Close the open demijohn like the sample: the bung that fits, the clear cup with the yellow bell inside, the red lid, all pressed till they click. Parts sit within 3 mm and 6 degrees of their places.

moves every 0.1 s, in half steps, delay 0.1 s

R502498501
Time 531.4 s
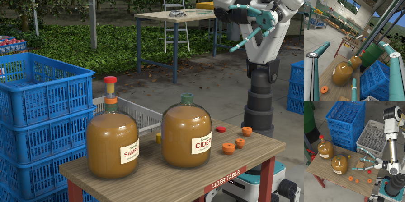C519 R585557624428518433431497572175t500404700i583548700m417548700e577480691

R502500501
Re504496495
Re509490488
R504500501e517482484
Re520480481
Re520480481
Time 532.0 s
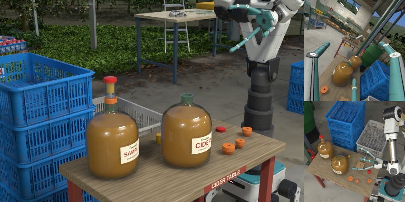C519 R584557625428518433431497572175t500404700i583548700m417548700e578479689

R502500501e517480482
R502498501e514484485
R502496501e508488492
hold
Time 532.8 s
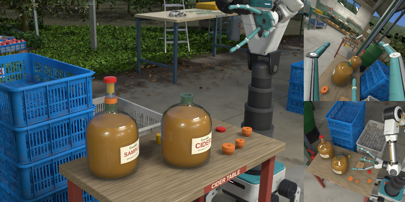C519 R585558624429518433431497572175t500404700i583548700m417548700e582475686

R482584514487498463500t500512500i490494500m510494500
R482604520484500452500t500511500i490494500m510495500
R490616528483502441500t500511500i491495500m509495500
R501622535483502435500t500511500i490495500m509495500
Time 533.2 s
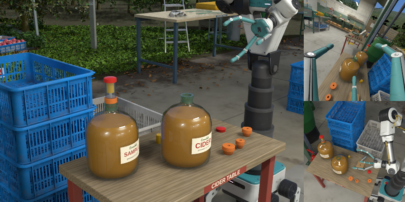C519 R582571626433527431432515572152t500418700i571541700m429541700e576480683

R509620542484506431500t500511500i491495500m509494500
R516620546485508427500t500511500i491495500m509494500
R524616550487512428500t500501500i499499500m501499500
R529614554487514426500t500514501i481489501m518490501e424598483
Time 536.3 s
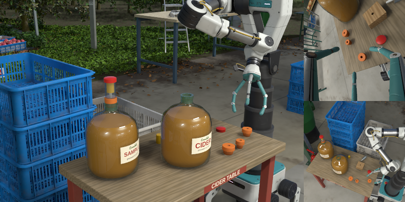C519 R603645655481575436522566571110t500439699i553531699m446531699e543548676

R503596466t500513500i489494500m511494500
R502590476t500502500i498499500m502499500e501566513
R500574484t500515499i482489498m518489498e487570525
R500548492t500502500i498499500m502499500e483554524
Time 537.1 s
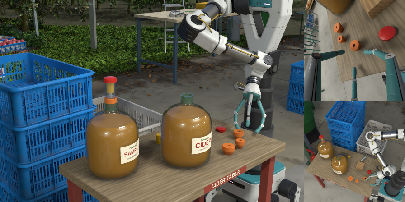C519 R603664649481575436522566571074t500456699i537522699m463522699e543563679

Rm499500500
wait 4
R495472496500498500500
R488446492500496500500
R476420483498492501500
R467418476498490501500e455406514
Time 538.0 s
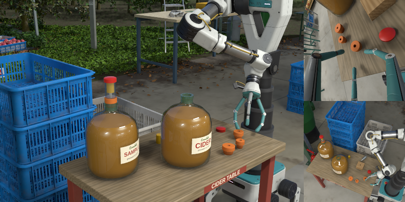C519 R602661649481575436521566572075t500456700i538522699m462522699e541560679

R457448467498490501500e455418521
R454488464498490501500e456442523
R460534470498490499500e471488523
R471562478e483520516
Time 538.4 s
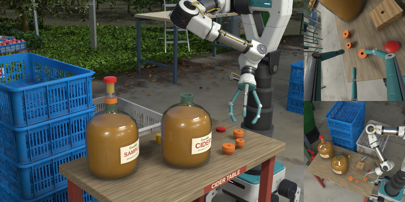C519 R596652645484574435517567572075t500456700i538522699m462522699e535548682

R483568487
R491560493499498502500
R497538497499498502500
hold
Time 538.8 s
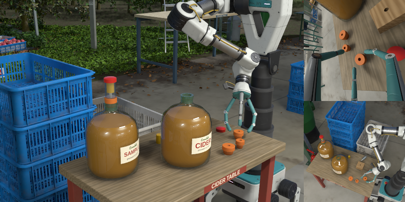C519 R592662642487574434515568572075t500456700i538522699m462522699e533552684

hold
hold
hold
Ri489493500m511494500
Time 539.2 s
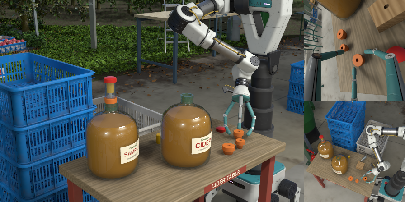C519 R592664641487573433514568572075t500456700i538522699m462522699e533554684

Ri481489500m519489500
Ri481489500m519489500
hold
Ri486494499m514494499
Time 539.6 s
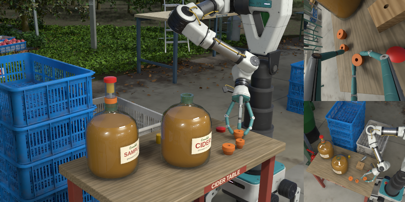C519 R592664641487573433514568572054t500456700i525513701m475512700e533554684

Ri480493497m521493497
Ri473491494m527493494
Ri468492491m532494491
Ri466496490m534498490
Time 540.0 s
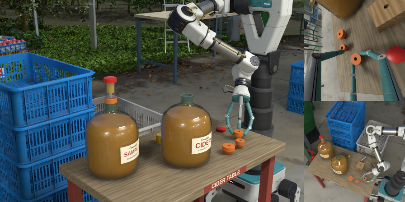C519 R592664641487573433514568572051t500456700i524509702m476509702e533554684

Ri465500490m536501490
hold
hold
R501468498e494472500
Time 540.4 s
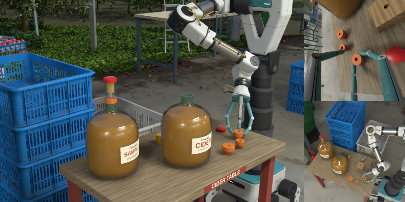C519 R592664641487573433514568572052t500456700i524511702m477513702e533554684

R497434495e489442501
R491396489500502500500e479408507
R484374483500504500500e473386515
R475364477500506500500e472376526
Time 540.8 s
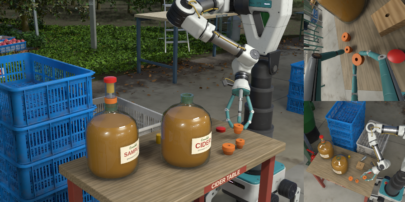C519 R591654641486573434515568572053t500456700i524511702m477515703e532547684

R467362470502510501500e470370535
R461364462502512501500
R452368456502514501500e476378551
R445374450500516500500e478384556
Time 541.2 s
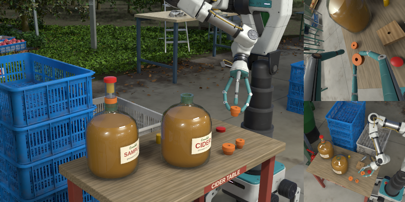C519 R585633636483574435518567572053t500456700i524511702m477515703e528528688

R439378444500516500500e481388563
R432386438500518500500e480404565
R427392434500518500500e483420564
R420400428500518500500e484434560
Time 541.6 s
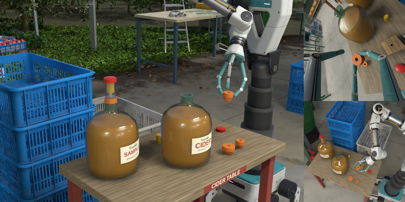C519 R575615627477574437525567570053t500456700i524511702m477515703e524510697

R415410425500516500500e485450554
R408422419500516500500e488462544
R403434415498516499500e487482534
R398448412498516499500e488494522
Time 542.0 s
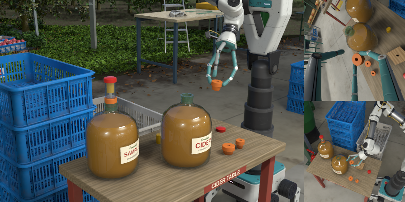C519 R560601616471575440531567568053t500456700i524511702m477515703e522501706

R396460411498514501500e489508511
R397474414498510501500e489518503
R404488418499508502500e488526497
R419496432e489528495
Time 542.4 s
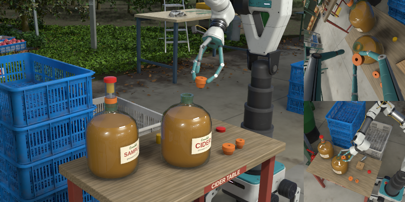C519 R544595602467574442536567565053t500456700i524511702m477515703e521500708

R438502448e491526493
R463502467
hold
hold
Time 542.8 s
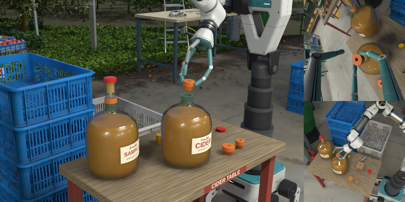C519 R534596594466574442537567564053t500456700i524511702m477515703e520504707

hold
R502498501
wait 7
R504498499
hold
hold
R499508502495500495500
R495520505492500490500
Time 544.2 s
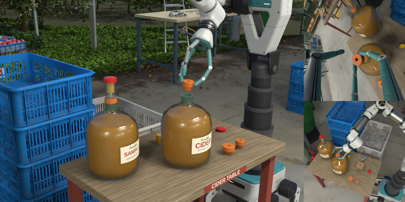C519 R533596593466574442537567564053t500456700i524511702m477515703e520504707

R495532505492500490500
R497536503
R502536501
R504532499
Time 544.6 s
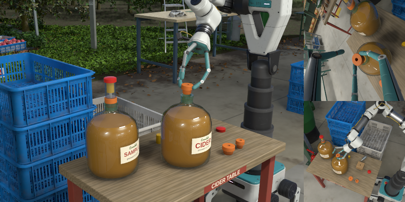C519 R532600594469573439540568562053t500456700i524511702m477515703e517508709

R504522499
hold
hold
R504500501
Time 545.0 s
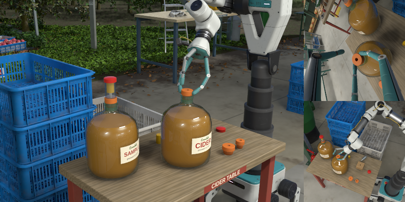C519 R532604594470573439540568562053t500456700i524511702m477516703e516511708

hold
hold
Rt500521500i519511500m480512500
Rt500517502i522513500m478513500
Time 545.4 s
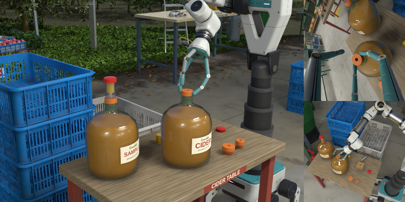C519 R532604594470573439540568562053t500456700i524511702m477515703e516511708

Rt500517501i524513500m476514500
Rt500518499i513507498m488505498
Rt500520498i498500498m502497498
Ri493498498m507494498
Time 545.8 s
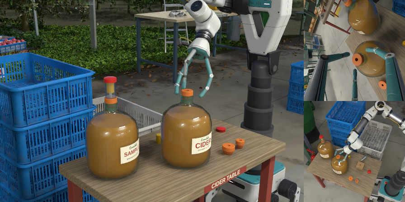C519 R532604594470573439540568562073t500479701i547524702m454529702e516511708

Ri493498499
Ri496499499m503497499
hold
hold
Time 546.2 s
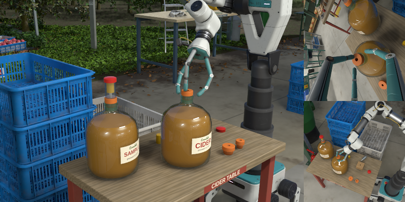C519 R533604594470573439540568562051t500494699i539522699m461522700e516511708

hold
R509498511503494505500
R516498519506488510500e503484505
R518508519505486512500e504488501
R513518512
R507530504
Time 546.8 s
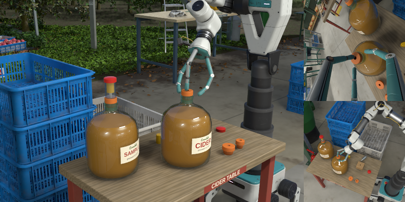C519 R534604596470573439535568565051t500494699i539522699m461522700e517509708

R504532501502500501500
R502536501t500504500
R501538498t500508499
Rt500513499
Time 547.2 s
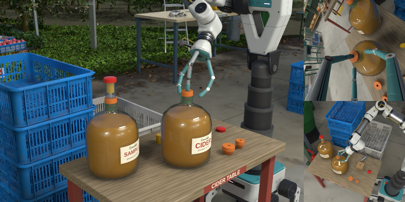C519 R535606597469572438532569565054t500489700i539522699m461522700e517510707

Rt500518497
R498526491t500519497
R498518491t500522495
R500508494t500524492
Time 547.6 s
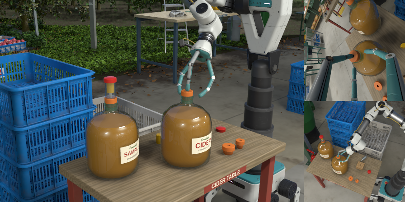C519 R535606597469571437532570564054t500490701i539522699m461522700e517511707

R501502496t500525490
R502492499t500523489e500488506
R505484504t500520489e502484507
R507486506t500514491
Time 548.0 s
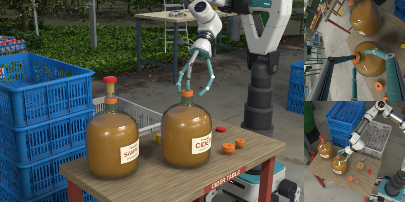C519 R534605595469572438533569565048t500498699i539522699m461522700e517510707

Rt500501497
R503494503t500482507
Rt500477510
Rt500487506
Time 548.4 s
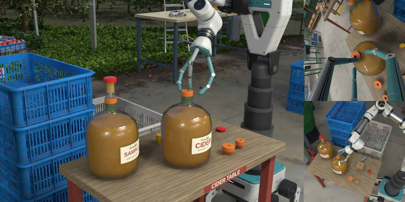C519 R534603596470574440533568566050t500504693i539522699m461522700e517508708

Rt500499502
R503498505t500482500i487493500m513493500
R501494527500498500500t500473500i492496500m508495500
R497494557500496500500t500471499i498499500m501499499
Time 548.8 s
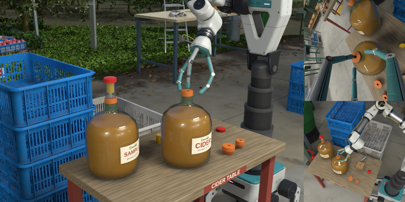C519 R534603596470574440533568566051t500488700i537521699m463521700e517508708

R490496590502488501500e461488583
R485506616504482499500t500494500i504502500e451488611
R481518630504474499500m499501500e448494629
R481530636507468498500e452502638
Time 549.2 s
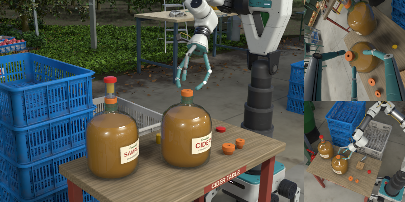C519 R533603608472574439530567568067t500459699i534520699m465520699e512506719

R481540636504464499500e456510646
R482548634504460499500e457532656
R483556630504458499500e458562667
R482562626505456497500e463590679
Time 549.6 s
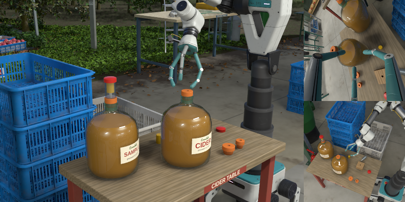C519 R530609629484576436517565574068t500459700i535520699m465520699e505507741

R483570624502456499500e476610678
R484576618501454498500e492618674
R487584615498456499500e508624668
R489592609496456499500e523632658
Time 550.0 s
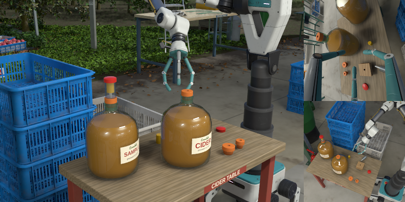C519 R528619648500577436500564577068t500459700i535520699m465520699e500522768

R491600599496460501500e531624637
R494606590494462500500
R501612573494466500500
R506610554494472500500
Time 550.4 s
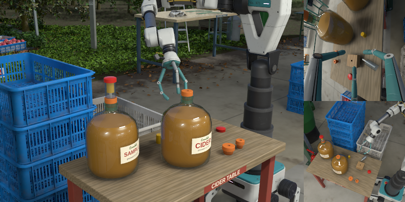C519 R527635665515576437484565574068t500459700i535520699m465520699e503541789

R512596532496480501500
R516576517
R513546506
R510522501
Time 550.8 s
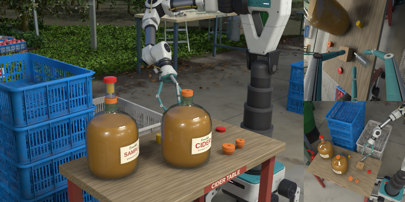C519 R528651672523574437475567570068t500459700i535520699m465520699e506552794

hold
hold
hold
hold
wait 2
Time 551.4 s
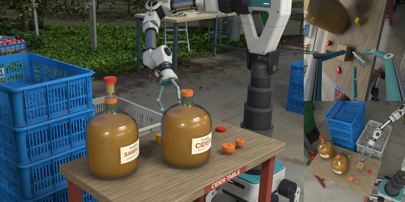C519 R529654672524574437474567570068t500459700i535520699m465520699e506553793

hold
R514516495
R521534491
R525554490
R522558489
R515554492
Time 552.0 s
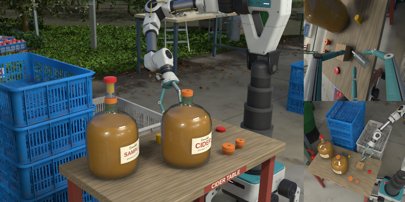C519 R531658671524574437474567570068t500459700i535520699m465520699e506556791

R510542492
R507528496
hold
hold
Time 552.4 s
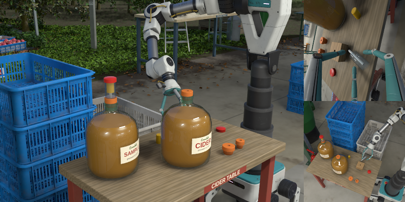C519 R532666670524574437474567570068t500459700i535520699m465520699e505561788

hold
hold
Ri490494501m510494501
Ri492496503m508496503
Ri492495502m508495502
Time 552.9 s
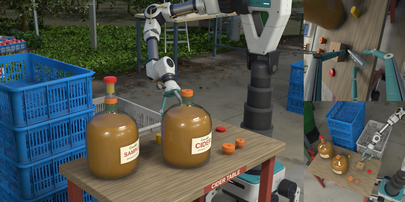C519 R532667670524574437474567570065t500459700i533519700m467519700e506561788

Ri490494501m510494501
Ri488493499m512493499
Ri488493499m512493499
Ri486494498m513494498
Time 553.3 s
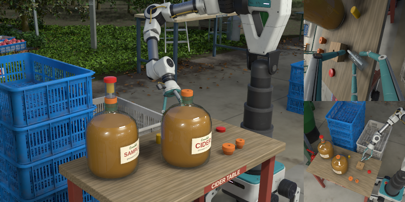C519 R532667670524574437474567570048t500459700i522512702m478512702e506561787

Rm514496498
Ri486498497m513498498
hold
hold
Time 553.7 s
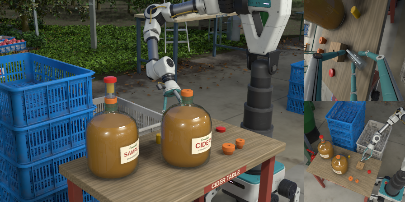C519 R532667670524574437474567570045t500459700i521508703m478509703e506561787

R503464505i487498497m514498497e498474514
R504428509499500502500e499450527
R504388509497492512500e497422532
R506364502494484523500e501416534
